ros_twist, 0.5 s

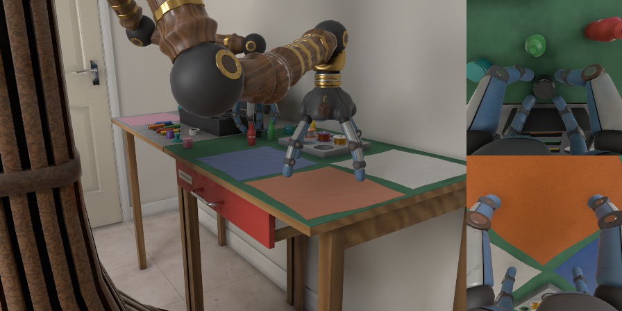R 512 -286 859, 0 0 -100, 0 100 0, 195, tips 0 -110 179, 109 0 179, 0 109 179, -109 0 179. L 625 207 849, 0 0 -100, -71 -71 0, 61, tips 0 40 178, 40 0 179, 0 -40 179, -40 0 179. Base. Camera -126 -1003 1134, 46 85 -26, 87 -48 -3

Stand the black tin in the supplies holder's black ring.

right_twist: {linear: {x: 0.000, y: 0.000, z: 0.000}, angular: {x: 0.00, y: 0.00, z: 0.00}}
right_gripper: {position: 0.195}
right_thumb: {thumb_x: 0.000, thumb_y: 0.000, thumb_z: 0.000}
right_index: {index_x: 0.000, index_y: 0.000, index_z: 0.000}
right_middle: {middle_x: 0.000, middle_y: 0.000, middle_z: 0.000}
right_ring: {ring_x: 0.000, ring_y: 0.000, ring_z: 0.000}
left_twist: {linear: {x: 0.000, y: 0.000, z: 0.000}, angular: {x: 0.00, y: 0.00, z: 0.00}}
left_gripper: {position: 0.031}
left_thumb: {thumb_x: 0.000, thumb_y: -0.031, thumb_z: 0.000}
left_index: {index_x: -0.032, index_y: 0.000, index_z: 0.001}
left_middle: {middle_x: 0.000, middle_y: 0.032, middle_z: 0.000}
left_ring: {ring_x: 0.033, ring_y: 0.000, ring_z: 0.001}
cmd_vel: {linear: {x: 0.000, y: 0.000}, angular: {z: 0.000}}
